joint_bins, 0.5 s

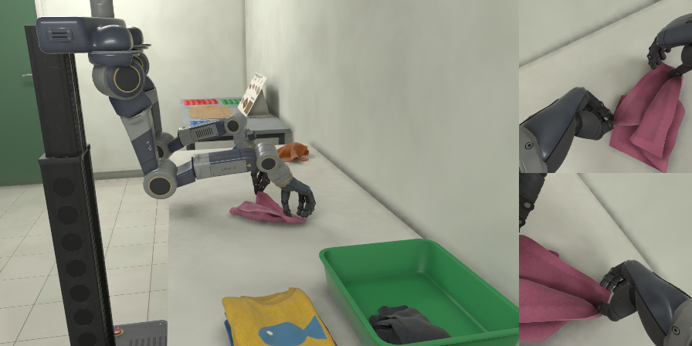R joints -28 22 33 78 7 -63 -32, 555 -125 830, 1 0 -100, 92 40 1, 29, tips 14 25 124, 22 68 126, 3 69 126, -13 68 121, -28 70 109. L joints 3 17 -27 91 5 -80 38, 475 47 856, -21 -27 -94, -96 -12 25, 0, tips 15 -37 125, 23 -51 126, 3 -47 125, -12 -47 121, -28 -49 109. Torso joints 650. Base. Camera 222 -1361 1377, 17 94 -31, 98 -18 -1

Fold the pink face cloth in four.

128 127 128 123 129 133 127 70 129 129 129 127 128 127 129 127 128 128 126 128 128 126 128 128 128 128 128 128 128 128 0 128 128 128 128 128 128 128 128 128 128 128 128 128 128 128 128 128 128 128
